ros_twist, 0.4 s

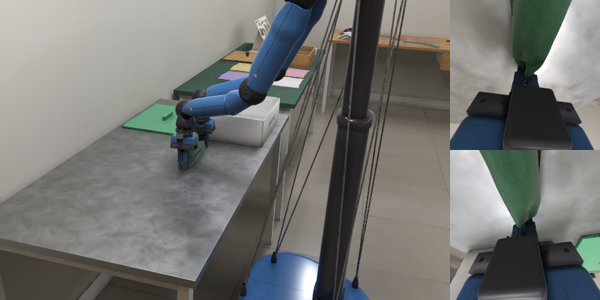R 493 -118 821, -3 -16 -99, 100 -1 -3, 7. L 493 123 820, -3 16 -99, -100 0 3, 8. Base. Camera -155 1728 1612, 26 -88 -38, -95 -30 4

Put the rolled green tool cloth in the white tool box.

right_twist: {linear: {x: -0.004, y: 0.003, z: 0.054}, angular: {x: -0.01, y: -0.06, z: 0.02}}
right_gripper: {position: 0.006}
left_twist: {linear: {x: -0.003, y: -0.003, z: 0.053}, angular: {x: 0.01, y: -0.04, z: 0.00}}
left_gripper: {position: 0.006}
cmd_vel: {linear: {x: 0.000, y: 0.000}, angular: {z: 0.000}}
